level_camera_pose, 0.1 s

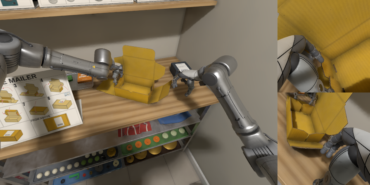R 224 456 489, -9 100 3, -58 -8 81, 61, tips 12 12 134, 25 90 136, 7 90 135, -11 43 71. L -129 502 640, -1 100 0, -27 -1 -96, 43, tips 12 -10 133, 16 -91 135, 6 -47 81, -11 -43 72. Base. Head 5 44. Camera 586, 0 70 72, 100 0 0
R556614372491600503442492581061t500500500i500500500m500500500r500500500 L468626410499600500473499404043t500500500i500500500m500500500r500500500 B500500500 E500500

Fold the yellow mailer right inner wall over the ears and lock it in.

R557619372491600503442492581051t500510499i500495499m500495499r500500498 L467630410500600501473500404048t499504501i500498500
